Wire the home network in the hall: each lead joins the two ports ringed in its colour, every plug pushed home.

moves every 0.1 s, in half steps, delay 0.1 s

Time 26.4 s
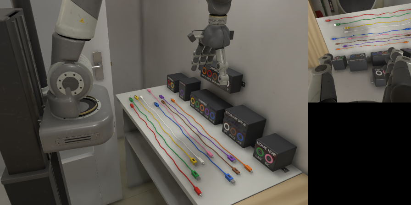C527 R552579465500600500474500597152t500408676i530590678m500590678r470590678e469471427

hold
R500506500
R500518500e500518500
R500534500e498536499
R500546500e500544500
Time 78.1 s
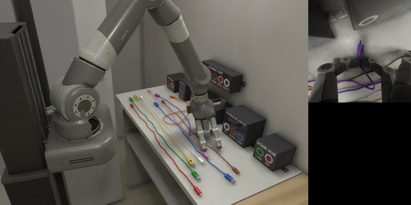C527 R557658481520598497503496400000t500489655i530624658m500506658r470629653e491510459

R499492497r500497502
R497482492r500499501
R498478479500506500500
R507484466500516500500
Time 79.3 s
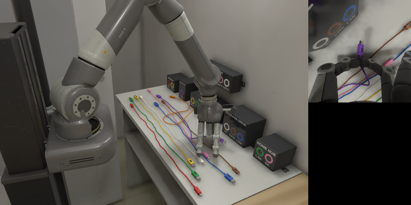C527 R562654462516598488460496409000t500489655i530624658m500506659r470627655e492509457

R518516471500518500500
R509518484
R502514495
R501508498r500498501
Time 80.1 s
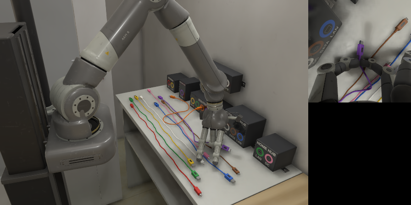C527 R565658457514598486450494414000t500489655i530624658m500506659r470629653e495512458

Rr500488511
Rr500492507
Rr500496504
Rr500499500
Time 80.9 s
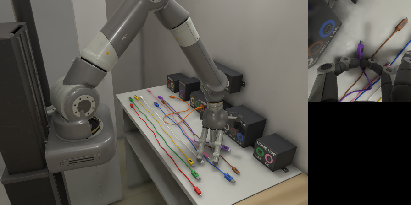C527 R565658457514598485450494414000t500489655i530624658m500506659r470628653e495512458

Rt500497502i500502498m500491494
Rt500488503m500516501r500498503
Rt500487503m500519501r500496504
Rt500488503i500502498m500519501r500495505
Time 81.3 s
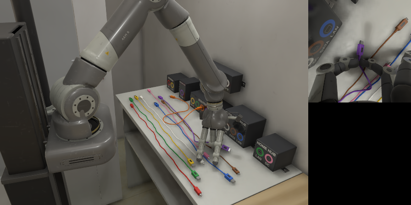C527 R565658457514598486450494414006t500483657i530624658m500512659r470629653e495512458

Rt500494501m500506501r500494506
Rm500498500r500493507
Rt500498501m500495500
Rt500499501m500495500r500495505
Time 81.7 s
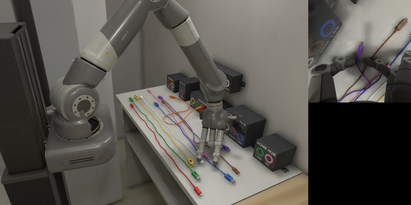C527 R565657457514598486450494414023t500476658i530623658m500522660r470628654e495512458

Rt500501501
R502504501t500502500
Rt500503500m500498500r500495505
hold
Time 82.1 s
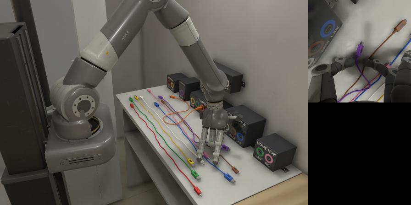C527 R565657457514598485450494414019t500477658i530623658m500519660r470628654e495512458

Rt500502500
Rt500502500r500494505
hold
Rm500500501r500492507
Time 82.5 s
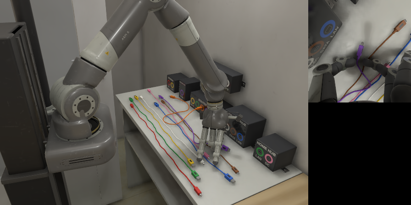C527 R565657457514598485450494414016t500479658i530623658m500518660r470627654e495512458

Rm500501500r500490508
Rr500489509
Rr500489509
Rt500499500
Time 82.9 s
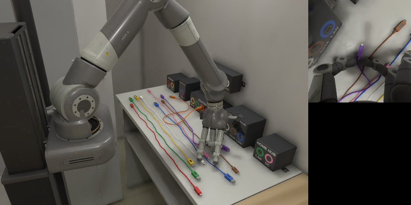C527 R565657457514598485450494414016t500479658i530623658m500518660r470626655e495512458

Rr500489509
Rr500490508
hold
R501502503t500497500m500503500r500490508
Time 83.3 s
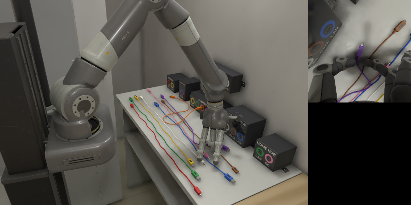C527 R565657457513598485450493414016t500479658i530623658m500519660r470625656e495512458

R502494501504498495500r500491508
R504486500502498495500
R510488493501496494500r500491508
R516494490501496494500r500493506
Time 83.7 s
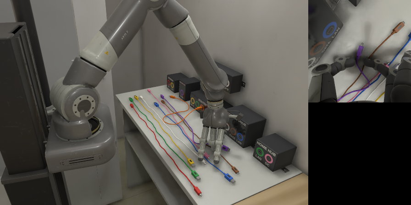C527 R566655457515598485451494413022t500476658i530623658m500521660r470620661e494511458

R520498485501496494500r500496503
R520502485499494493500r500495504
R513510491r500499500
R506516496500496496500r500498502
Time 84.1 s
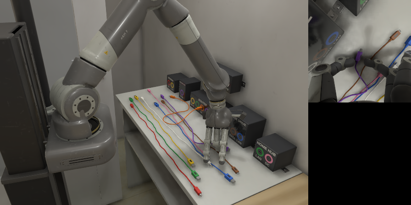C527 R570655454519597484454494412022t500476658i530623658m500521660r470618662e494512458

R503514499r500499501
Rr500499501
R502504501r500494505
hold
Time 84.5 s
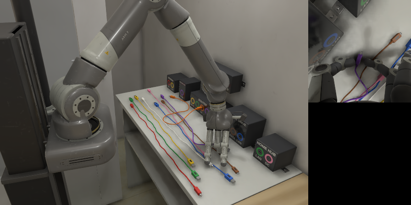C527 R570656454520597483454494411022t500476658i530623658m500521660r470624658e495513459

Rr500493505
hold
Rr500493505
Rr500500499
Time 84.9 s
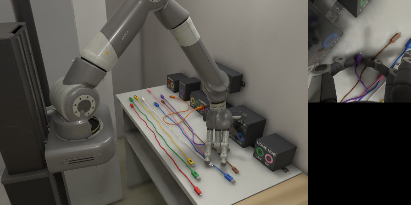C527 R570656453519597482454493411022t500476658i530623658m500521660r470622660e495513459

Rt500504500i500501499m500497500r500502498
Rt500505500m500495500r500503497
Rt500505500m500495500
Rt500504500i500502498m500495500
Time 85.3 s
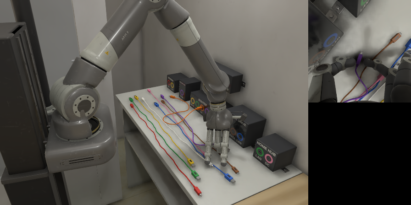C527 R570656454519597483454493411016t500479658i530623659m500518660r470623658e495513459

Rt500503500m500495500r500501499
Rt500503500m500495500
Rt500504500m500495500
Rt500503497i500502498m500494496r500499501
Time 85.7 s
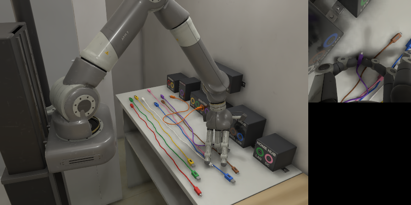C527 R570657454520597483454494411008t500482659i530622660m500514661r470624657e495513459

Rt500507494i500498501m500487491r500496504
Rt500511492i500494505m500481487r500492507
Ri500493506r500490509
Rt500511494i500494504m500481489
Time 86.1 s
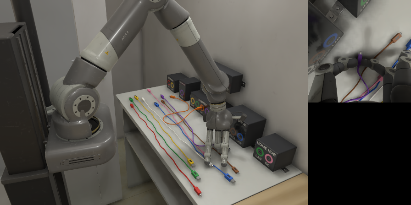C527 R570657453520597483454494411004t500484656i530615665m500512659r470624658e495513459

Rt500511495i500495503r500490508
Ri500495503r500489509
Ri500493505r500488509
Ri500492505r500488509
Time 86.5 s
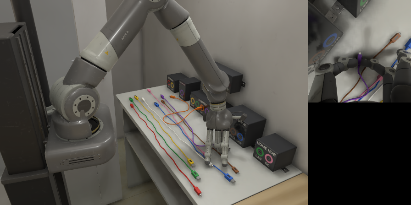C527 R570656453519597482454493411004t500484657i530609669m500512659r470621660e495513459

Ri500495503r500490508
Ri500501499r500492506
Ri500500499r500492506
Ri500498501r500488509
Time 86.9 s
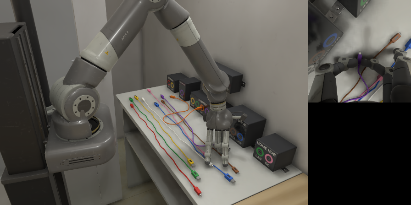C527 R570656453519597482454493411004t500484657i530604672m500512659r470621660e495513459

Ri500496502r500487510
Ri500510493r500503497
Ri500512492r500507494
Ri500512492r500507493
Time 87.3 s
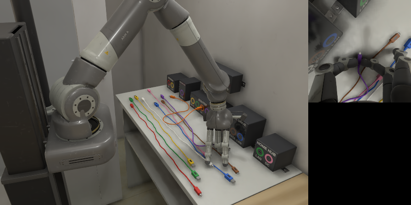C527 R570656453519597482455492411004t500484657i530606670m500512659r470621660e495513459

Ri500512492r500506494
Ri500511491m500487493r500501499
Ri500510491r500498502
Ri500504496r500494505
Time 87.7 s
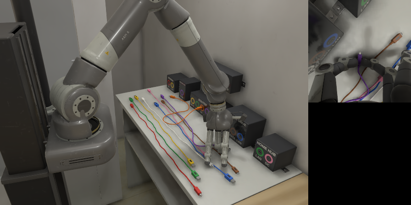C527 R570657454520597484455494411004t500485657i530621660m500512659r470625656e495512459

hold
hold
Rm500490495r500497502
Rr500497502
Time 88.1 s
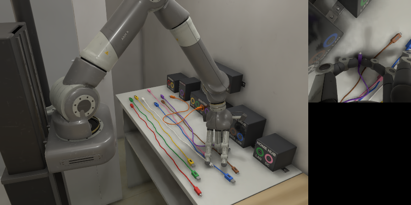C527 R570656453520597483455494411004t500485657i530621660m500512660r470623659e495512459

hold
Rr500497503
Rm500488494
Rm500490495
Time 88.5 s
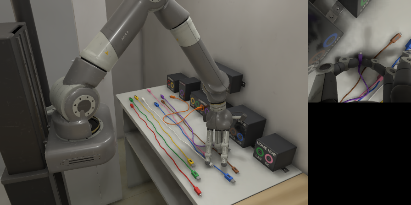C527 R570656453520597483455494411004t500486657i530621660m500513660r470623659e495513459

hold
hold
R502498501503478497500
R500494500503456499500
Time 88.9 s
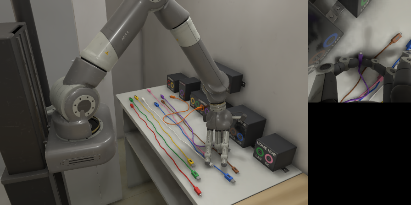C527 R570657454520597484457494410004t500486657i530621660m500514660r470623658e495512457

R500492496503450499500r500499501
R499494497503450499500e509480436
R497496501503450499500r500502498
R496496500502450501500
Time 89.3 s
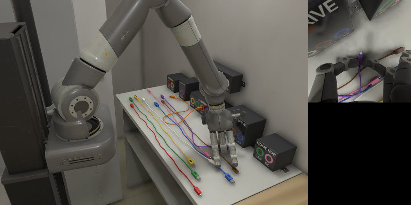C527 R570655454525597494494495400004t500486657i530621660m500514660r470621660e497507445

R496496500500450500500
R496498500502450501500
R496500500502450501500
R496500500502450501500
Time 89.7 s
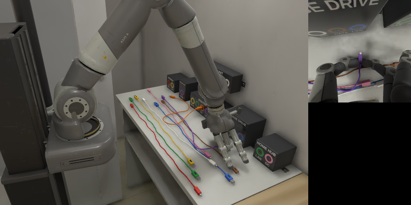C527 R569655454525597504533496406004t500487656i530621660m500515660r470619662e499506432

R495502502502454501500
R495502502502460501500
R496500500502474501500
R497500501500488500500
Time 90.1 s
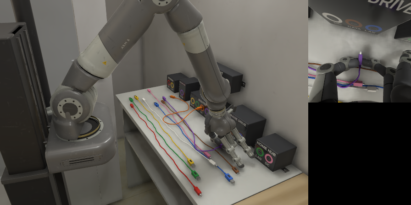C527 R568655455523597513562496421004t500487656i530621660m500515660r470619662e502507421

R497500501500496500500
hold
hold
hold
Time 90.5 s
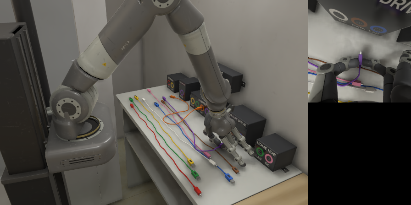C527 R568655455522597513564496424004t500487656i530621660m500515660r470619662e502507420

hold
R506500501498520499500
R514500502496540498500
R515500505495550498500
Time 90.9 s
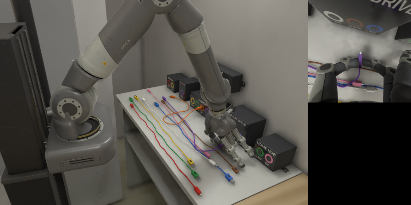C527 R569655455524597509552495415004t500487656i530621660m500515660r470619662e501506427

R514500502495552498500
R514500502495552498500e484508583
R514500504493552497500e486514579
R509504504492546499500e489518572
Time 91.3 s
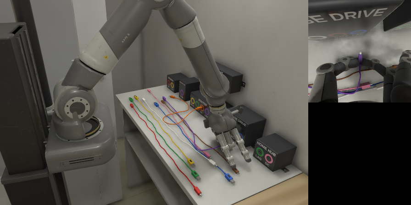C527 R572655455526596495514491401004t500487656i530621660m500515660r470619662e498508444

R504510502494536499500
R503510499496522498500
R500506500498510499500
hold
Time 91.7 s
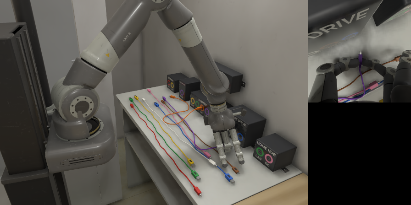C527 R573657455525596488495488401004t500487656i530621660m500515660r470619662e497511453

hold
hold
R496502498501490498500
R493502497502478496500
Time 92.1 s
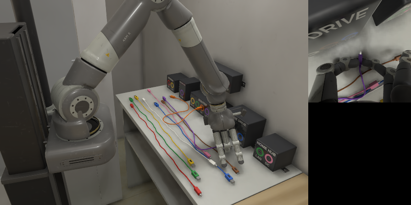C527 R573657455526596488498488401004t500487656i530621660m500515660r470619662e497511452

R490500498502474496500
R492500499502476496500
hold
R498500499503496499500
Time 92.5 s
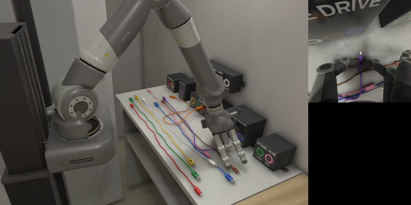C527 R571657455530595494514489402004t500487656i530621660m500515660r470619662e497509448

hold
hold
Rt500506497i500503497m500491496r500503498
Rt500502499i500501499m500497499r500501499
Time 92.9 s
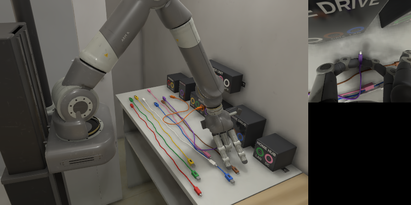C527 R571657455530595495514490401004t500487656i530621660m500515660r470620661e497508448

Rt500499500i500501500m500501500r500499500
Rt500498500i500501499m500502500r500499501
Rt500496500m500503500
Rt500495500i500500501m500503500
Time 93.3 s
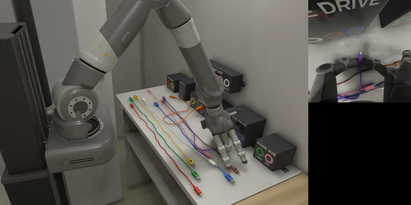C527 R571657455530595495514490401009t500485656i530621660m500517661r470620661e497508448

Rt500487501i500502498m500510499r500502498
Ri500502498m500508499r500503497
Rt500491501i500505496r500504496
Ri500505496
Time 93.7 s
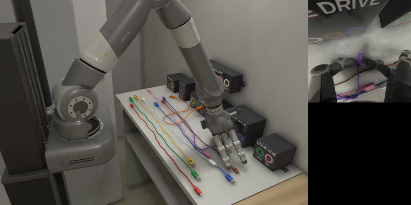C527 R571657455530595495514490401029t500474657i530620661m500526660r470619662e497509448

Ri500504496
Ri500502498
hold
Ri500504496
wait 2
R503496503501498498500i500503497
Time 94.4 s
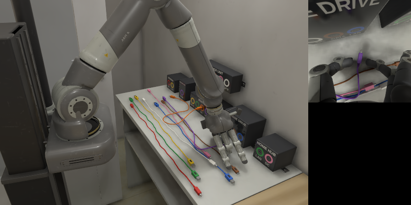C527 R571657455530595495514490401031t500471658i530622660m500526660r470619662e497509447

R506492505502494496500
R507492510502494496500
R504494511503494497500
R502498514i500503497
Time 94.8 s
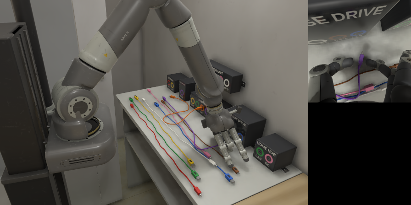C527 R572655457533595498518491402031t500471658i530621660m500526660r470619662e496508446

R501500512501498498500
R501500513
R498498514i500503497
R498494510
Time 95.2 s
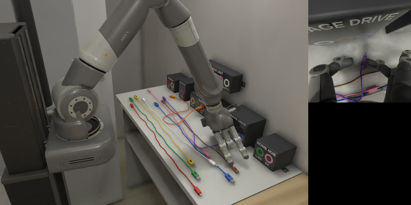C527 R572655460533594498519492402031t500471658i530620661m500526660r470619662e496508448

R498492505
R495490502i500503497
R494488499
R493488497i500503497
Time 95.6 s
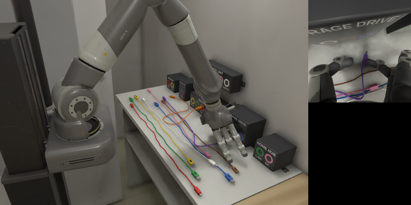C527 R571653461533594498519492402031t500471658i530618663m500526660r470619662e494506448

R492490494i500507494
R490490493
R490490493i500508493
R490492493i500503497
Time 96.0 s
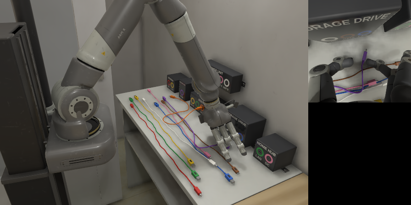C527 R569651459533594498519492402031t500471658i530624658m500526660r470619662e491504446

R490494493
R494496495
hold
hold
